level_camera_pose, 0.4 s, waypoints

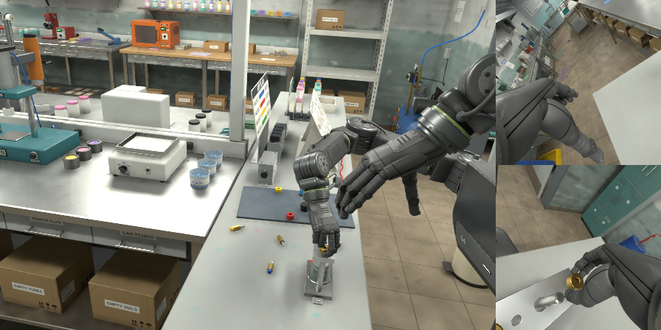R 218 574 800, 0 100 1, 31 1 -95, 23, tips 13 22 105, 20 58 105, 6 58 106, -8 33 55, -18 33 50. L 191 264 466, 0 100 0, 100 0 -3, 81, tips 13 10 103, 18 -89 104, 3 -90 105, -11 -90 102, -24 -88 86. Base. Camera 719, 2 41 91, 100 -5 0
R554644450500600501531501405023t500500500i500500500m500500500r500500500l500500500 L548566367500600500600500497081t500500500i500500500m500500500r500500500l500500500 B500500500

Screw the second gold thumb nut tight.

R554643450500600501526501403005t500509497i499496499m500495498r500500497l501500499 L548566366
